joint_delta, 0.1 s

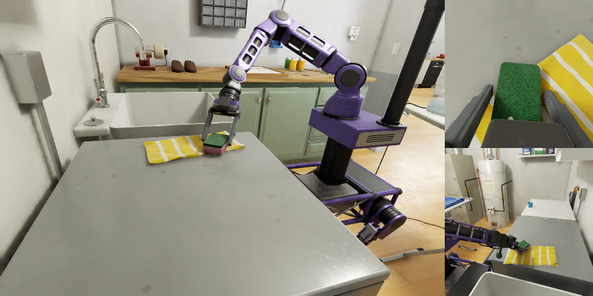R joints 47 59 61 107 -16 13 -56, 593 132 30, 39 63 -67, 85 -53 0, 73. Torso joints 73. Camera 769 762 319, -27 -86 -44, -96 27 5

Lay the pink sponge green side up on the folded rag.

R530487518517503512497500
